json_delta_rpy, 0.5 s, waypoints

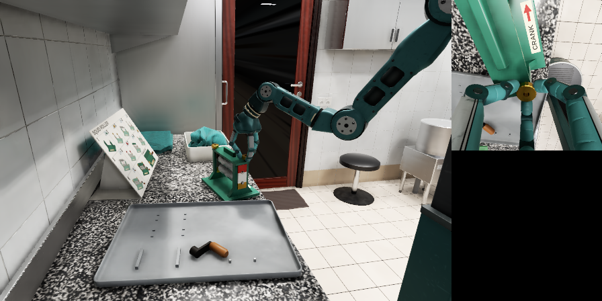R 419 364 1006, 1 0 -100, -48 -88 0, 24, tips 0 -21 152, 17 10 151, -17 10 152. Base. Camera -486 631 1358, 92 -20 -33, -21 -98 1

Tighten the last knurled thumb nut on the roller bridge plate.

{"arm": {"position": {"x": 0.3, "y": -0.5, "z": 0.7}, "rotation": {"roll": -0.3, "pitch": 0.4, "yaw": 29.5}, "grip": 0.22, "thumb": {"thumb_x": 0.0, "thumb_y": -4.5, "thumb_z": 0.2}, "index": {"index_x": 3.1, "index_y": 1.6, "index_z": -0.1}, "middle": {"middle_x": -3.6, "middle_y": 2.2, "middle_z": 0.5}}, "base": {"forward": 0.2, "left": 0.0, "turn_left": 0.0}}
